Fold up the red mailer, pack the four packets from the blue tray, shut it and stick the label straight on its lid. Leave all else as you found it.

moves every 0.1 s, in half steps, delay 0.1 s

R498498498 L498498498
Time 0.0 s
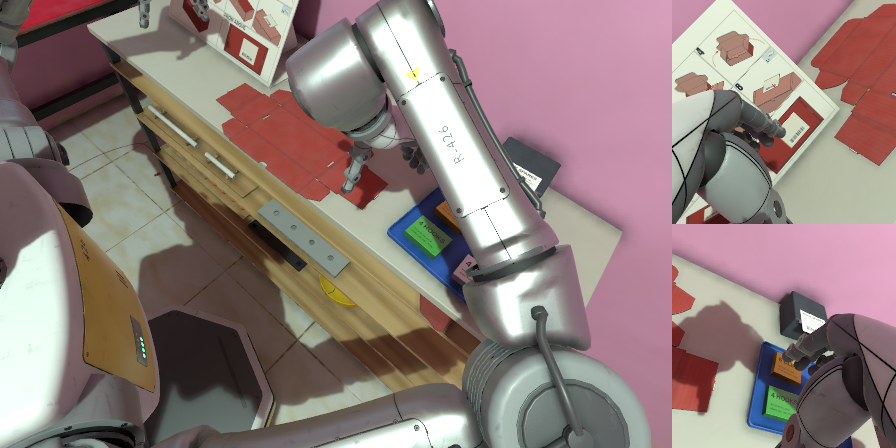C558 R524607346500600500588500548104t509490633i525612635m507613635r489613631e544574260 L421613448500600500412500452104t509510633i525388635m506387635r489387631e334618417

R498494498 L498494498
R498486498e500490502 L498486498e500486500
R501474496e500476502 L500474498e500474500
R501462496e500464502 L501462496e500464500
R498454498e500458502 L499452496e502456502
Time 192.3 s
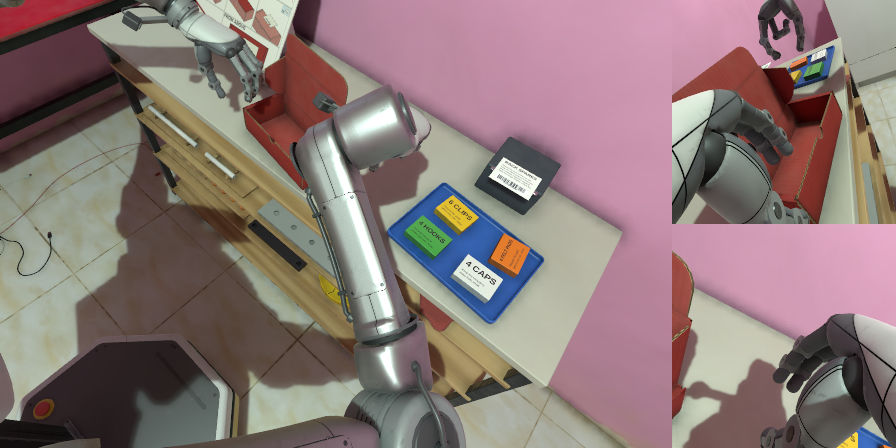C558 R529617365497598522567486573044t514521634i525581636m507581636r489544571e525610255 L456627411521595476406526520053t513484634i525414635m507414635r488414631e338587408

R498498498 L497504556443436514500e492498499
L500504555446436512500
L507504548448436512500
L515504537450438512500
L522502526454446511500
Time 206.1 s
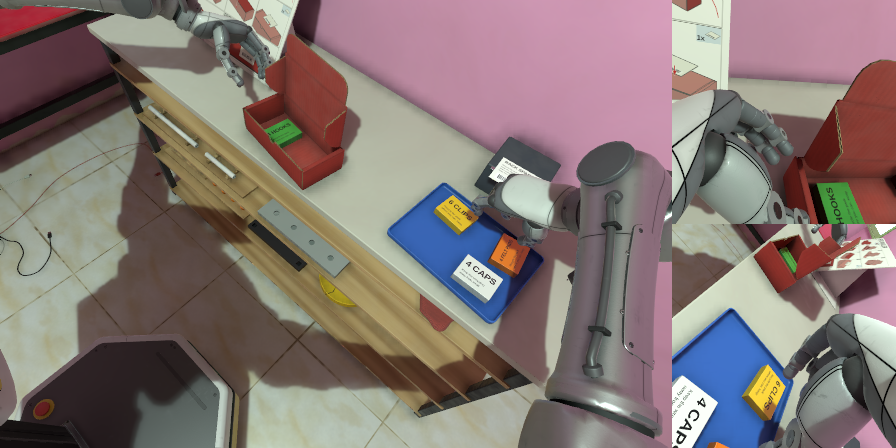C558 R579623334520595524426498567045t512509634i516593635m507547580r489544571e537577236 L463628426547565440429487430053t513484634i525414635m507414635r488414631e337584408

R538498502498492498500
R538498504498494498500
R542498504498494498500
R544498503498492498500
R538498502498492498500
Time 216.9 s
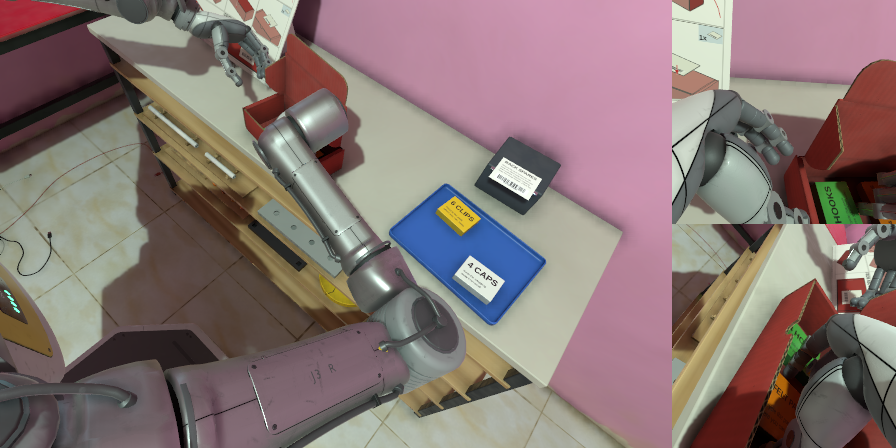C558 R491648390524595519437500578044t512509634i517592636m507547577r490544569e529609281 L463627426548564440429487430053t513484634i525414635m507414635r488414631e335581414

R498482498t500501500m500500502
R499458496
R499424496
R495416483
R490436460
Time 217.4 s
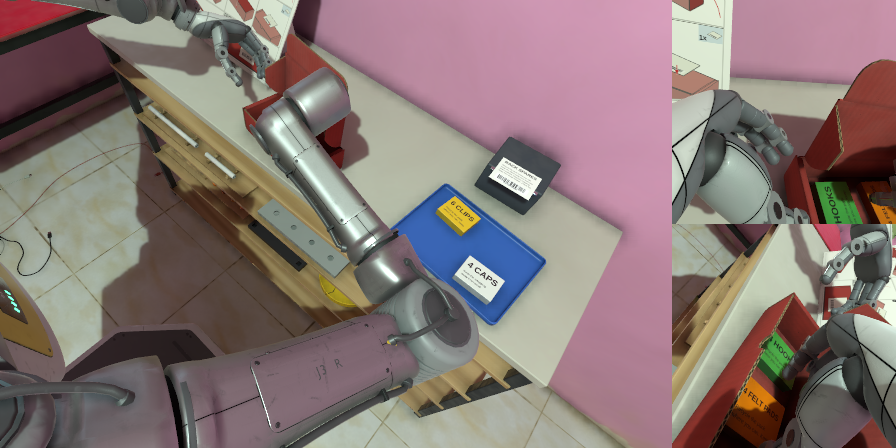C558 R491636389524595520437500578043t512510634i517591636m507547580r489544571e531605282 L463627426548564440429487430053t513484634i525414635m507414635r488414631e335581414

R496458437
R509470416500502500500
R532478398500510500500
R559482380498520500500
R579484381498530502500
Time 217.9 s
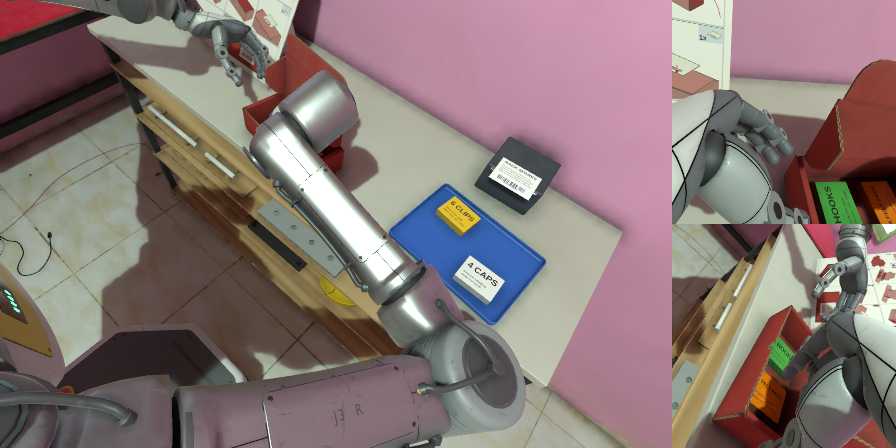C558 R494626369525595519441499581043t512510634i517591636m507547580r489544571e538600269 L463627426548564440429487430053t513484634i525414635m507414635r488414631e335581414

R590488399498540502500
R605492425498552500500
R623492450498564500500
R637492475498576500500
R647494494498584498500
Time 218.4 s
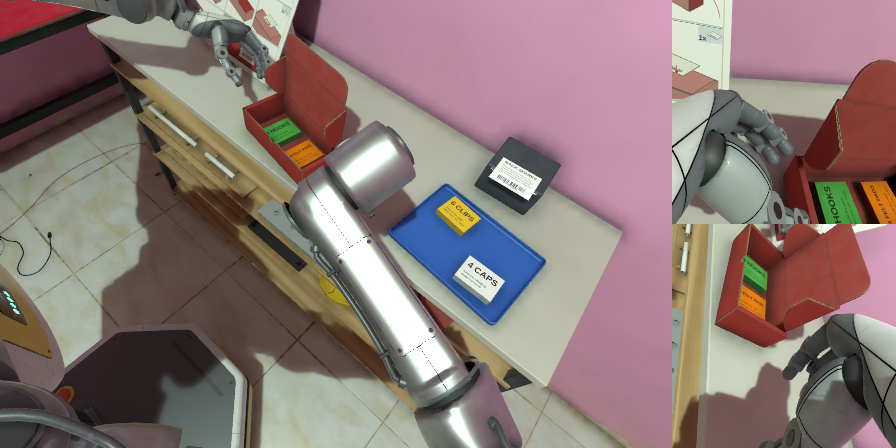C558 R523623347530595505484499599043t512510634i517591636m507547580r489544571e542596240 L463627426548564440429487430053t513484634i525414635m507414635r488414631e335581414

R650496511498586498500
R648496525498588498500
R646496535500588498500
R644498540501588496500
R610498533499568496500
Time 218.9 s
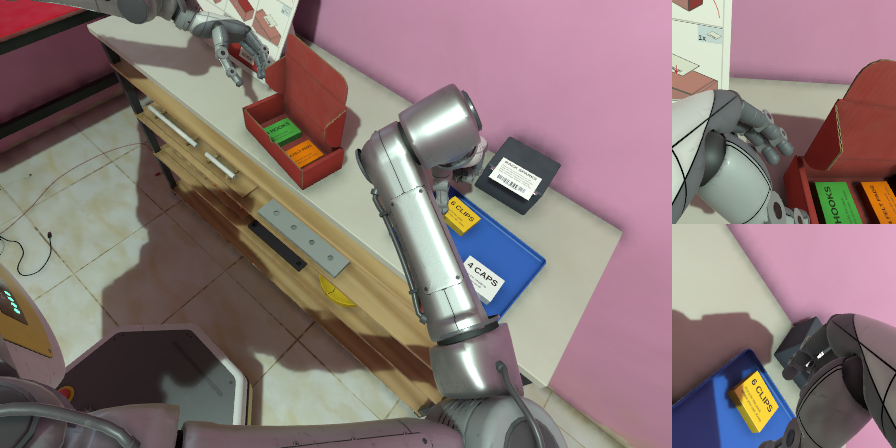C558 R562622352523596482559501580043t512510634i517591636m507547580r489544571e542596252 L463627426547564440429487430053t513484634i525414635m507414635r488414631e335581414

R552498516499534496500
hold
hold
hold
R500536498
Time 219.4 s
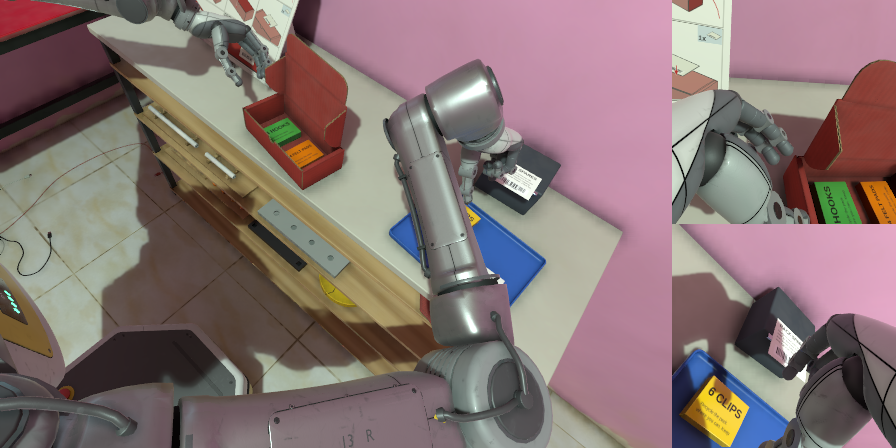C558 R572622355519595476576501565043t512510634i517591636m507547580r489544571e541596264 L463627426548564440429487430053t513484634i525414635m507414635r488414631e335581414

R500570500500502498500
R500578500
R498566498
R499556496
R498546498e492518499
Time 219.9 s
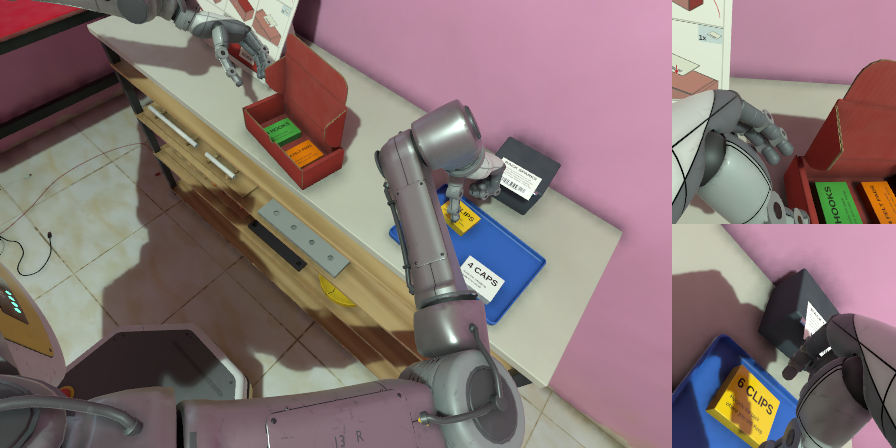C558 R573639355520595476577500564043t512510634i517591636m507547580r489544571e538603263 L463627426548564440429487430053t513484634i525414635m507414635r488414631e335581414

R498538498e494512501
R498528498
R498514500
hold
hold
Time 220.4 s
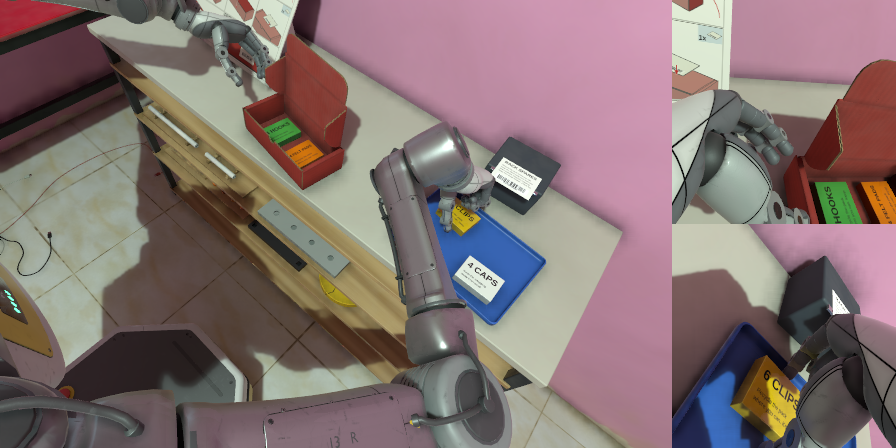C558 R572646355520595476577500564043t512510634i517591636m507547580r489544571e536607262 L463627426548564440429487430053t513484634i525414635m507414635r488414631e335581414

hold
R501500496t500501500i499497500
Rt501503500i500496500
R498500498i500496500
R498500500i500495500
Rt501503500i500495500
Ri500495500
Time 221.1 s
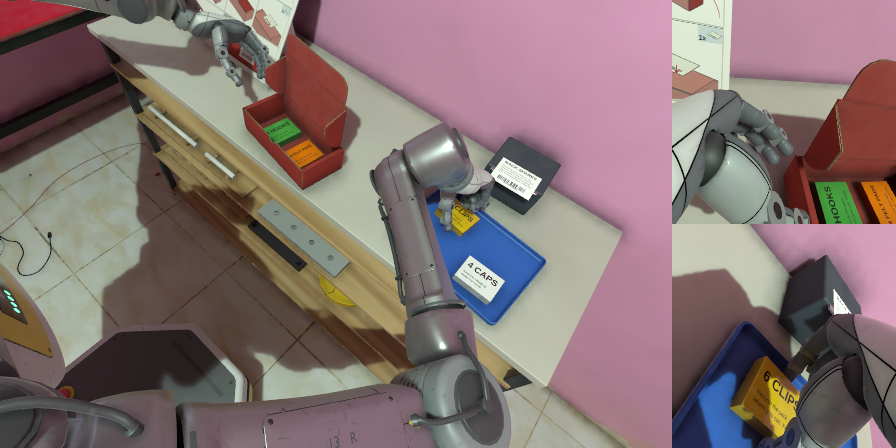C558 R572647355520595476577500564038t512513634i516587636m507547580r489544571e536607262 L463627426548564440429487430053t513484634i525414635m507414635r488414631e335581414

Rt500503500i500494500
R500496498t500498500i500499500
R500482498t500503500i501495499m500500499
R498466498t500508499i501492498m500500496r500500497
R496452497t501512499i501490498
R487448494500494500500t500511499m500500497r500500497
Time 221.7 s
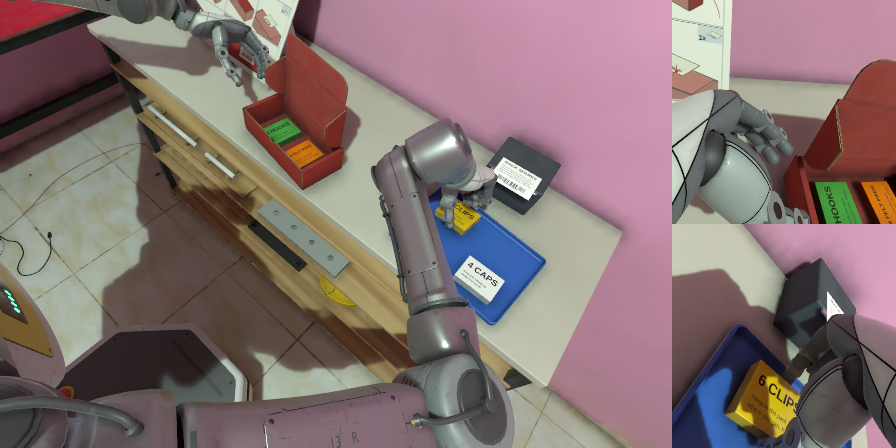C558 R572644355520595476577500564034t513513634i517581635m507547579r489544570e537606262 L463627426548564440429487430053t513484634i525414635m507414635r488414631e335581414

R446454486500476500500t501512499i501489499m500500497r500500497
R401462475500458502500t501512499m500500497r500500497e512492449
R369468468500444502500t501512499m500500497r500500497e511494439
R353474467500434502500t501512499m500500497r500501497e507496442
R346480474500430502500t501512499m500500497r500501497e503496456
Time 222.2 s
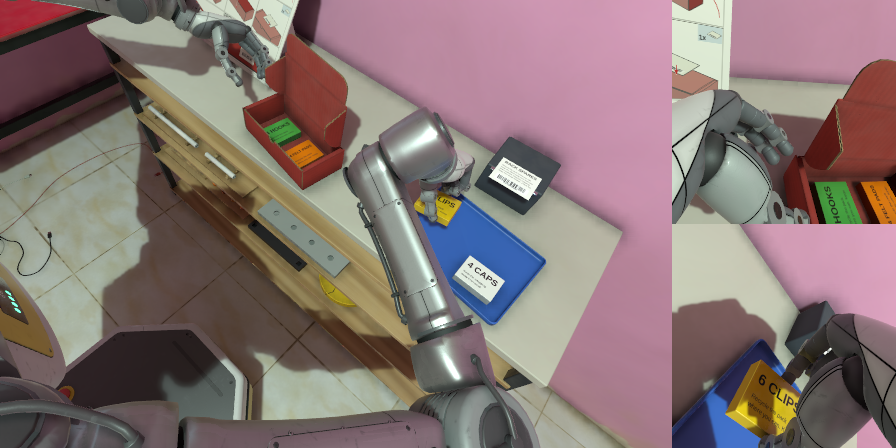C558 R558633352525595481561499579033t513515634i517581635m507547574r489544566e539603252 L463627426548564440429487430053t513484634i525414635m507414635r488414631e335581414

R343482480498428502500
R344486490498426502500t501512499m500500497r500501497
R347488507499426504500
R363492538499430504500
R384494569499436504500t501512499m500501498r500501499
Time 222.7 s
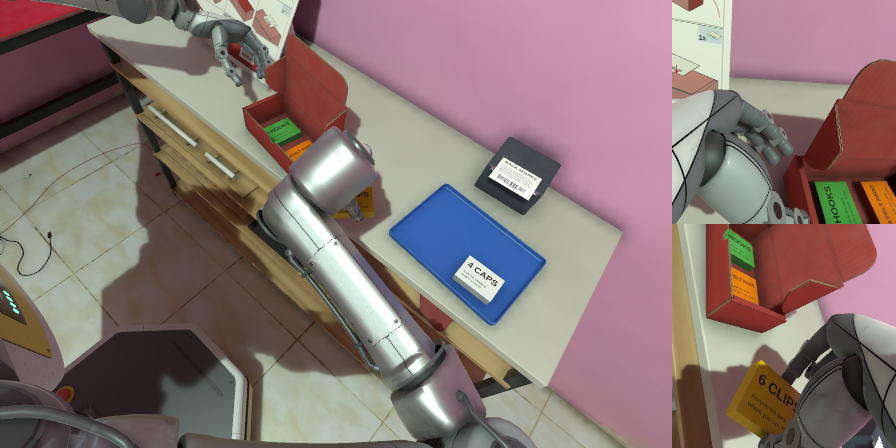C558 R513628349532595502493500600033t513515634i517581636m507547569r489546561e540602247 L463627426548564440429487430053t513484634i525414635m507414635r488414631e335581414

R398498598499442504500
R405500617500450502500
R410500626502458502500
R418498627502466502500
R441500620502478502500
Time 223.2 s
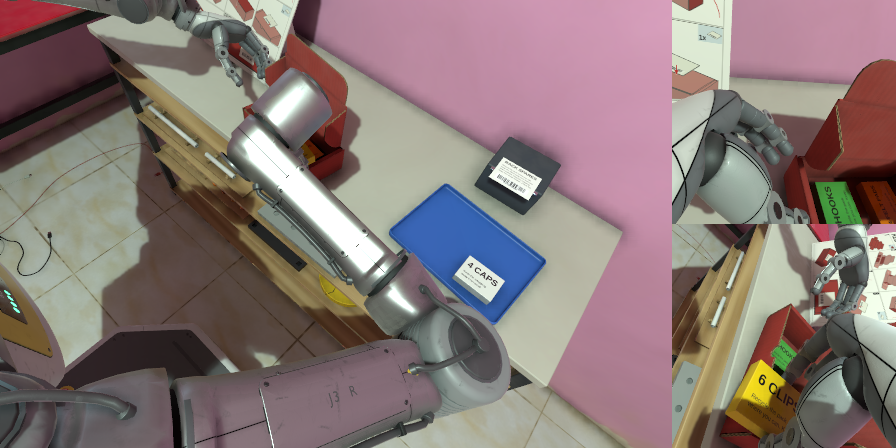C558 R486628376527595516446501584033t513515634i517581636m507548567r489547560e535601277 L463628426547564440429487430053t513484634i525414635m507414635r488414631e335581414

R467504610
R492512590504496501500
R510518566
R514524541
R509528520
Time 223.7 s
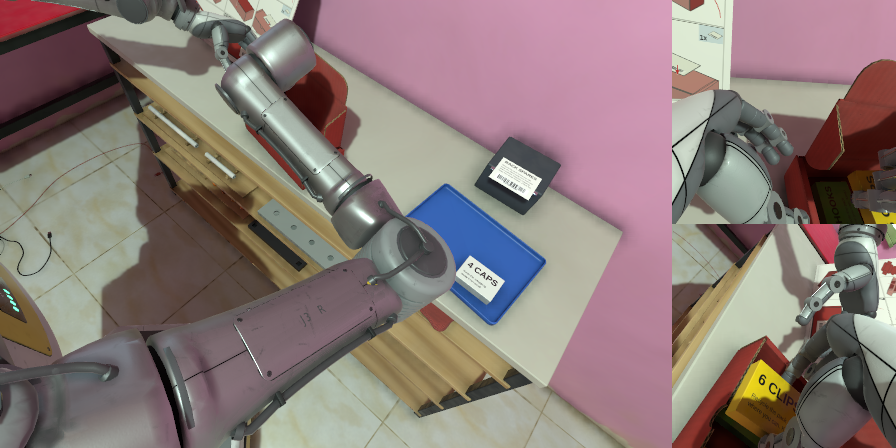C558 R478630401524595518437501578033t513515634i517581636m507548567r489547560e524598299 L463628426548564440429487430053t513484634i525414635m507414635r488414631e335581414

R505532507
R502532500
R500530498
R498524498
R500520498
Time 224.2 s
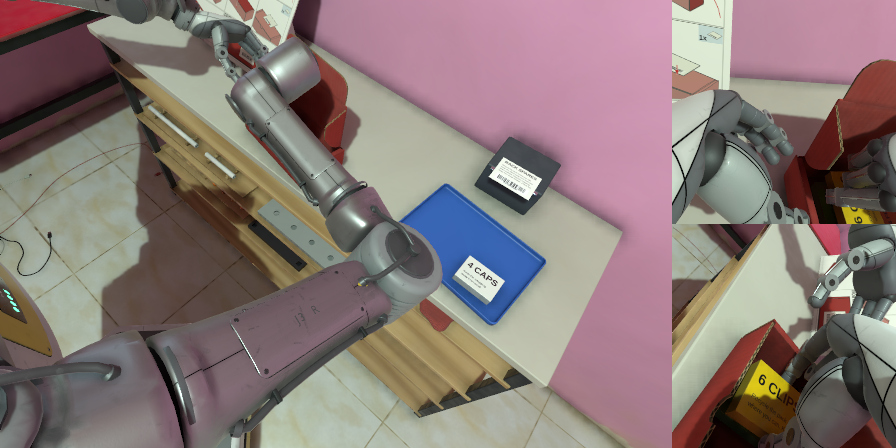C558 R480639406524595519437500578033t513515634i517581636m507548567r489547560e522602299 L463627426548564440429487430053t513484634i525414635m507414635r488414631e335581414

R500516498
R500508498
hold
hold
R501498496
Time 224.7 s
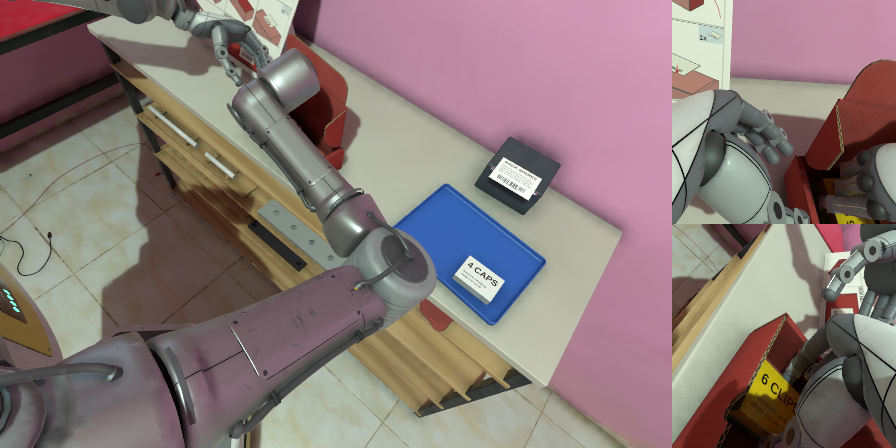C558 R480643406524595519437500578033t513515634i517581636m507548567r489547560e521604298 L463627426548564440429487430053t513484634i525414635m507414635r488414631e335581414

hold
Rt501506499i500494499
Rt500499500i500499500
Ri500501500
hold
Rt500499500i500501500
Ri500501500
Rt499496500i500505500m500500501r500500501
Rt499494500i500510500m500499506r500498505
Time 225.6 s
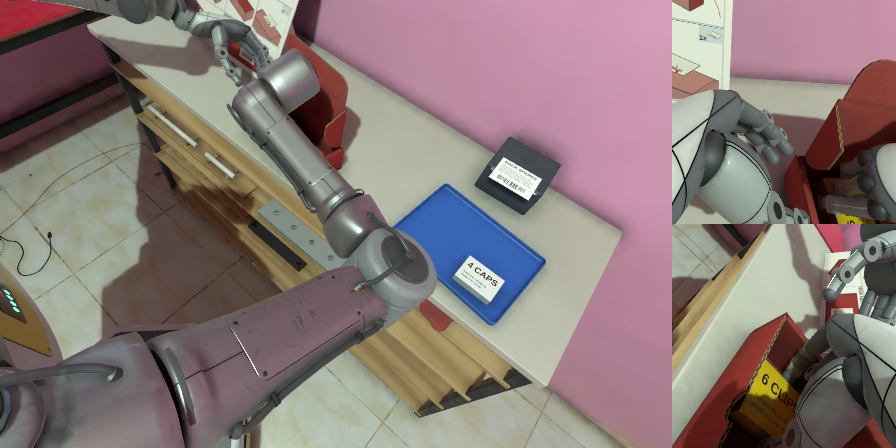C558 R480643406524595519437500578037t512513634i517583636m507548567r489547560e521604298 L463627426548564440429487430053t513484634i525414635m507414635r488414631e335581414

Rt499495500i500508500m500498508r500497507
Rt500499500m500498508r500497507
Rm500500507r500499506
Rt500502500r500500504
Rm500501503r500500503
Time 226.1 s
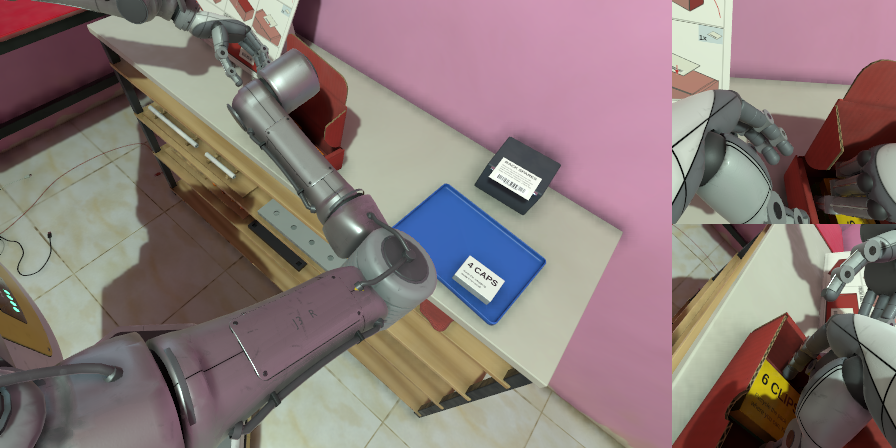C558 R480643406524595519437500578044t512509634i517592636m507546578r489543569e521604298 L463627426548564440429487430053t513484634i525414635m507414635r488414631e335581414

hold
R500494498m500500501
R498486498
R498468498
R497446495
R493440479
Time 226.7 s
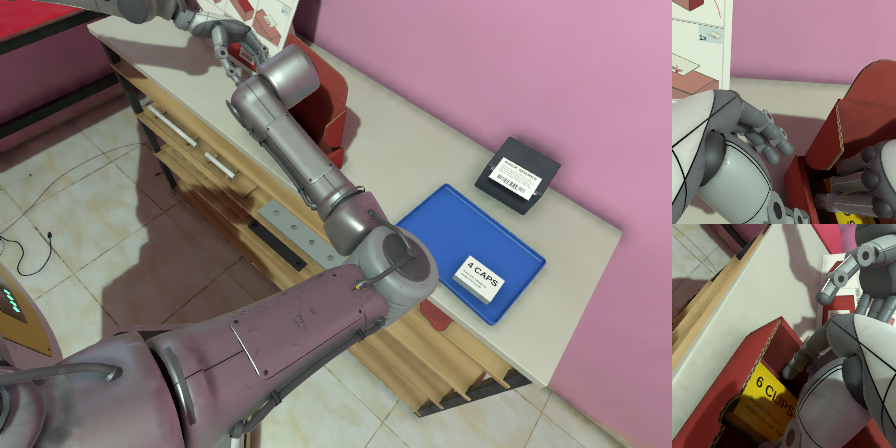C558 R480640406524595520437500578044t512509634i517592636m507547580r489543571e522603299 L463627426548564440429487430053t513484634i525414635m507414635r488414631e335581414

R485448453
R493462426
R513474405500502500500
R544480387498506500500
R572486373498510502500
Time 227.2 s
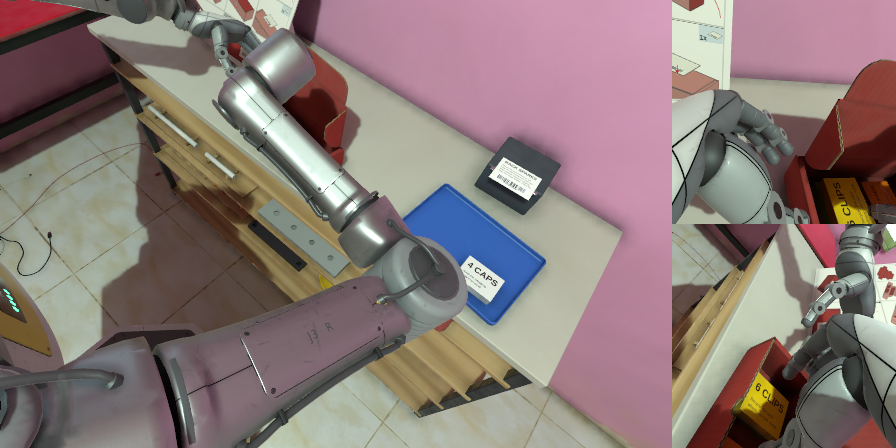C558 R479628391525595520438500578044t512509634i517592636m507547580r489543571e529599290 L463627426548564440429487430053t513484634i525414635m507414635r488414631e335581414

R589490368498514502500
R595492367498516500500
R601492372498522500500
R608492379498530500500
R618494389498540500500
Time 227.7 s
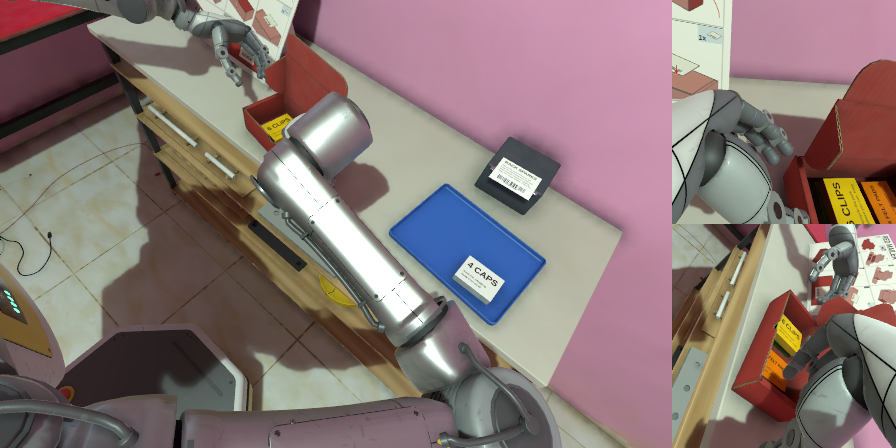C558 R502625357527595517449499586044t512509634i517592636m507547580r489543571e542596252 L463627426548564440429487430053t513484634i525414635m507414635r488414631e335581414

R627494400498550500500
R637494414498560500500
R645494427498568500500
R651494438498576500500e495472455
R656496449498582498500
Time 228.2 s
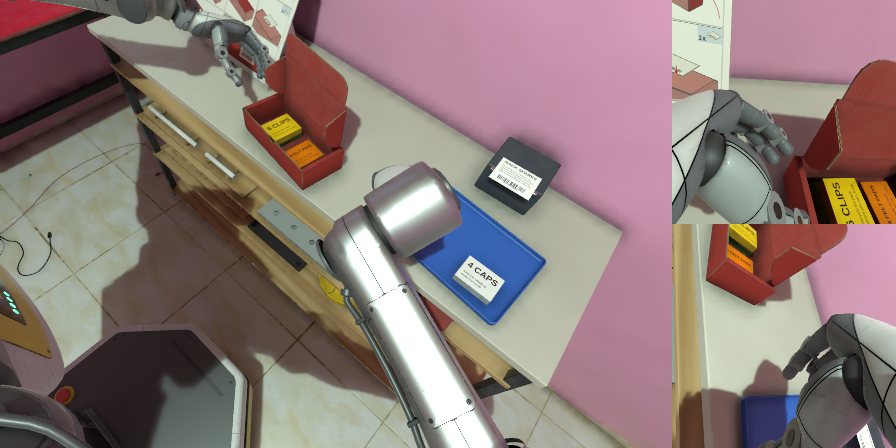C558 R536623332530595502495499600044t512509634i517592636m507547580r489543571e541587220 L463627426548564440429487430053t513484634i525414635m507414635r488414631e335581414

R658496458498586498500
R657496465498588498500
R621498476498570498500
R556498488499536496500
R513498496
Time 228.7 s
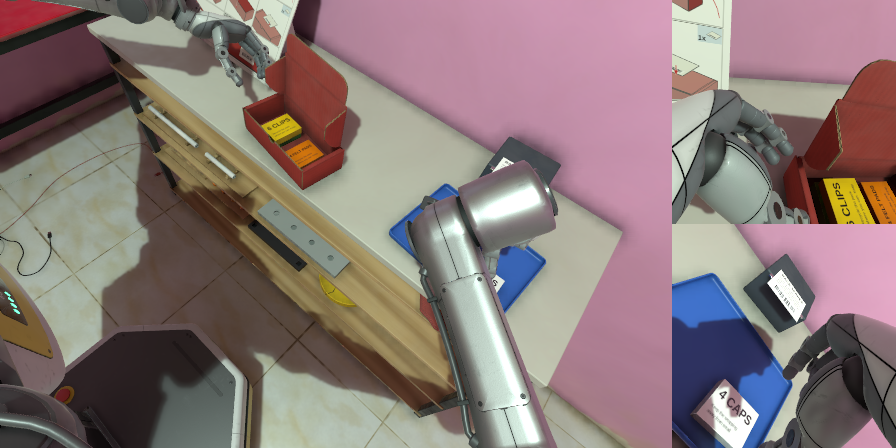C558 R575623321522596481563501578044t512509634i517592636m507547580r489543571e542586222 L463627426547564440429487430053t513484634i525414635m507414635r488414631e335581414

hold
hold
R500536498
R498572498
R496582497
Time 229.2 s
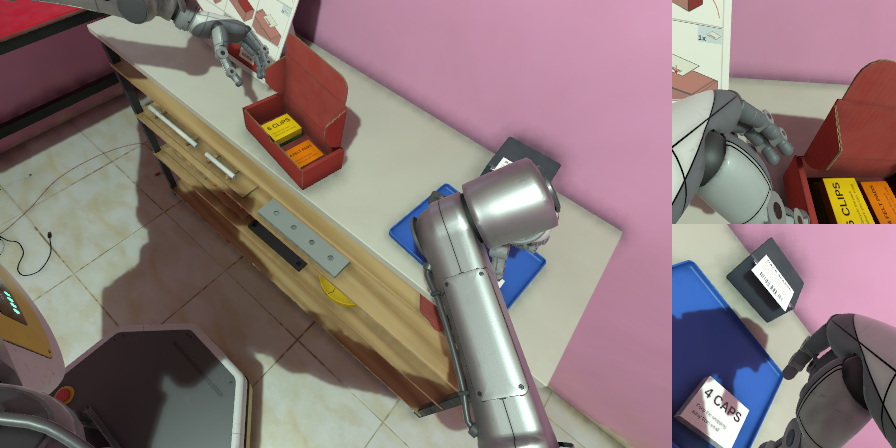C558 R577625320523595479566500575044t512509634i517592636m507547580r489543571e542588223 L463627426548564440429487430053t513484634i525414635m507414635r488414631e335581414

R496570499
R496556499
R498546498
R498536498
R498530498
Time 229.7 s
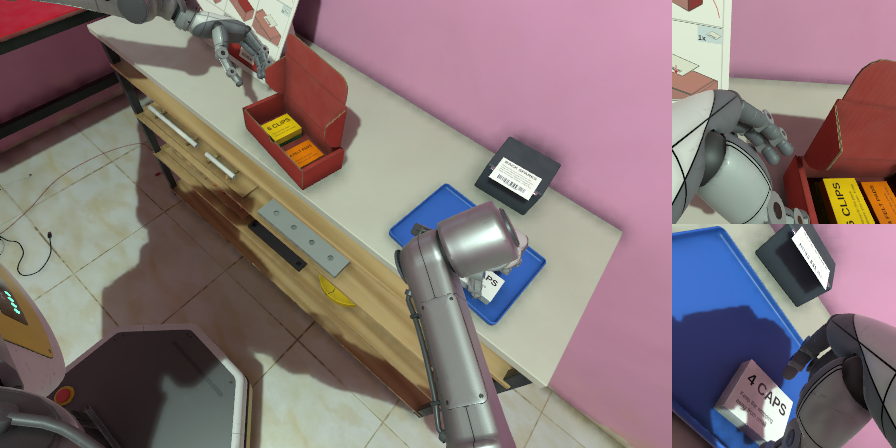C558 R576643320523595479566500575044t512509634i517592636m507547580r489543571e539598223 L463627426548564440429487430053t513484634i525414635m507414635r488414631e335581414

R498516500
hold
R498498498i500499500
Rt500504500i500495500m500500499r500500499
Rt500508500i500490500m500500496r500500497
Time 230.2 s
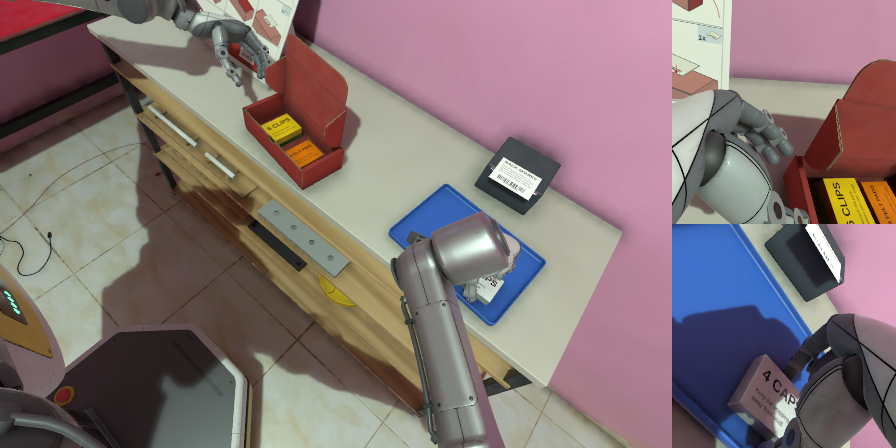C558 R576647320523595479566500575043t512510634i517592636m507547580r489543571e538600223 L463627426548564440429487430053t513484634i525414635m507414635r488414631e335581414

Rt500510499i500489499
Rt501511499i501489499m500500497r500500497
Rt500511499i501490499m500500497r500500497
Rt500511499i501490499m500500497r500500497
Rt500511499i501489499m500500497r500500497
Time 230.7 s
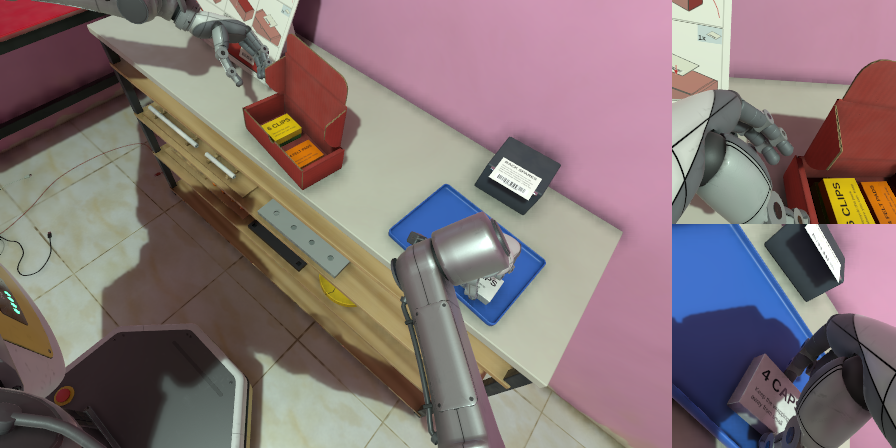C558 R576647320523595479566500575032t513517634i517584635m507547575r489543567e538600223 L463627426548564440429487430053t513484634i525414635m507414635r488414631e335581414

Rt501511499i501488499m500500497r500501497
Rt501511498m500500497r500501497
Rt501511498m500500497r500501497
R500500500t501511498m500500497r500501498
R500496500t500511499m500501497r500501498
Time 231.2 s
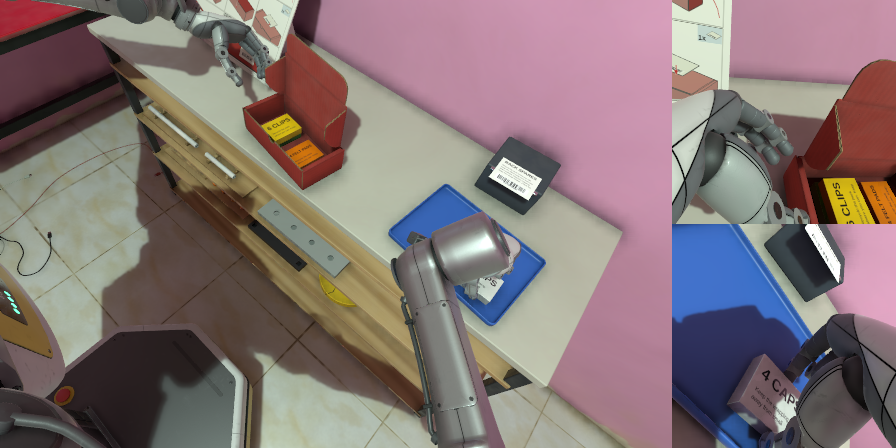C558 R576647320523595479566500575031t513517634i517583636m507547570r489544562e538600223 L463627426548564440429487430053t513484634i525414635m507414635r488414631e335581414

R498480498t501512499i501489498r500501499
R498462498t501512499m500501499r500502499e510476503
R494450501t501512499
R479448505500494500500t501512498
R437454515500478500500t501512499
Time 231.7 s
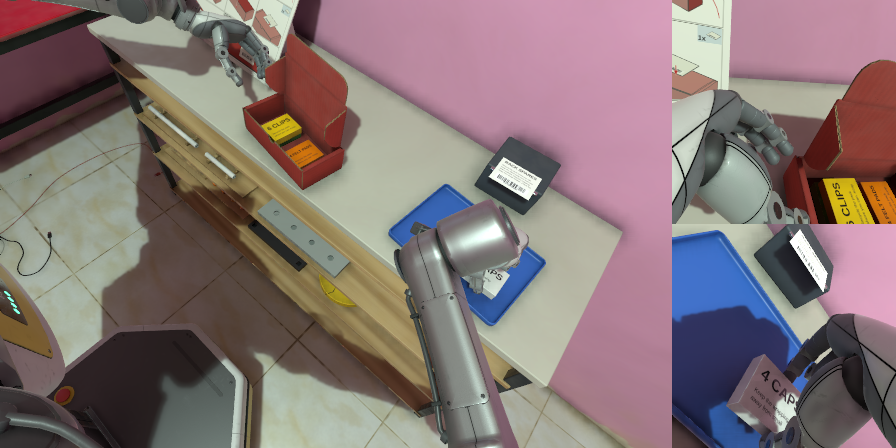C558 R575639321524595479566500575032t513517634i517583635m507548568r489547560e539596223 L463627426548564440429487430053t513484634i525414635m507414635r488414631e335581414

R393462528500462502500t501512499
R363470536500452502500t500512499
R352476542500446500500t500512498
R349480548500444502500t500512498e506508537
R350482552500442502500t500512498e508508552
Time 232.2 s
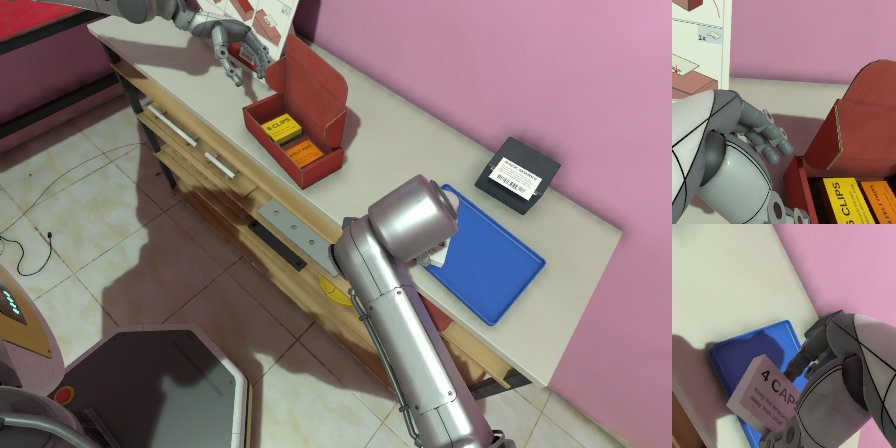C558 R544631330530595490532500595032t513517634i517583635m507548568r489547560e540595224 L463627426548564440429487430053t513484634i525414635m507414635r488414631e335581414

R353486558500440502500t500511499
R356488565500440502500t500511499
R363490578500438502500t500512499
R375492592501434504500t500512499
R392496611501430504500t501512498
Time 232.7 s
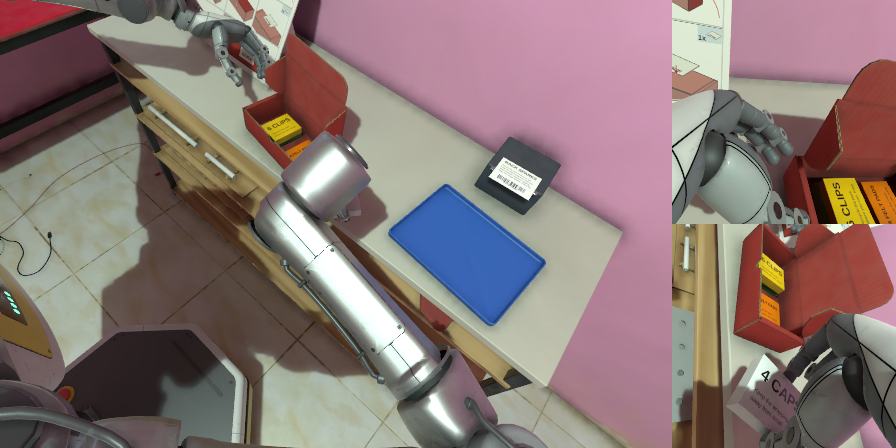C558 R507628349531595507477501597032t513517634i517583635m507548568r489547560e541598245 L463627426547564440429487430053t513484634i525414635m507414635r488414631e335581414

R412500622502432502500t500512498
R440502624502450502500t500512498
R466504616502472502500t500512499
R489510597t500512499
R507518574t500512499
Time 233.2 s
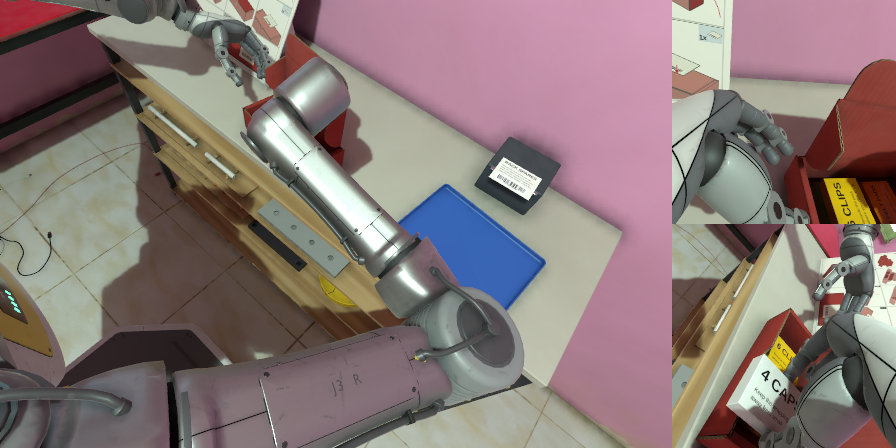C558 R490629381524595518438501578032t513517634i517583635m507548568r489547560e537596276 L463628426547564440429487430053t513484634i525414635m507414635r488414631e335581414

R513526545t500512498
R511530522t500512498
R507534509t500512498
R502534502t500512499
R500530498t500512499
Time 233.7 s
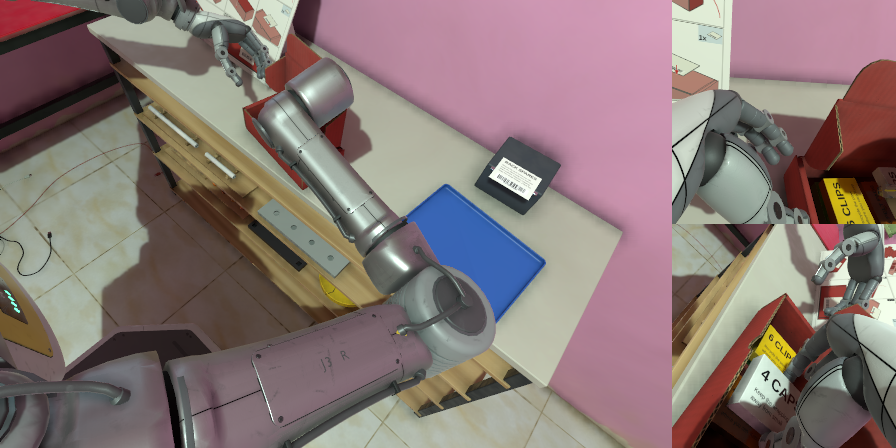C558 R492637390524595519437500578032t513517634i517583635m507548568r489547560e533599283 L463627426548564440429487430053t513484634i525414635m507414635r488414631e335581414

R500526498t500512499
R498522498t500512498
R499516496t500512498
R501508496t500512498
Rt500512499
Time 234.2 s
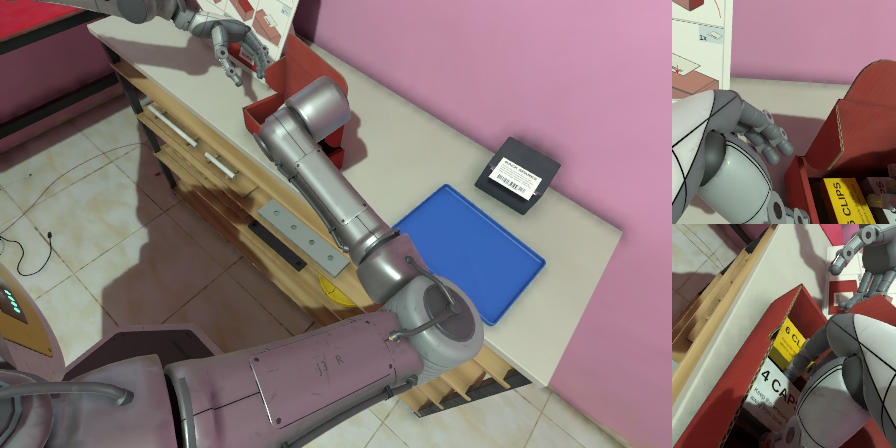C558 R492643390524595519437500578032t513517634i517583635m507548568r489547560e532603282 L463627426548564440429487430053t513484634i525414635m507414635r488414631e335581414

Rt500512499
R500498498t500512499
Rt500509499i500492499 L501498494
Rt500503500i500497500 L509504483500498500500
Rt500499500i500501500 L518510472
L519514469500498500500
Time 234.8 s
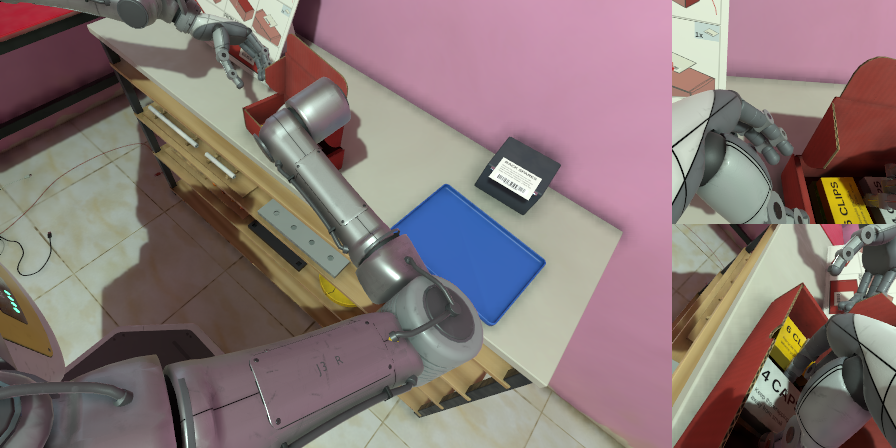C558 R492643390524595519438500578033t513517634i516583635m507548568r489547560e532603282 L463628425548564440430487430053t513484634i525414635m507414635r488414631e335582414

R500496498t500499500i500501500 L516516472500498500500
R498488498t500499500 L511516481
R499476496t499497500i500503500 L508516487
R497452493t499495500i500505500m500499504r500499503 L505516491
R491430493502502502500t499497500m500498507r500497506 L503516492
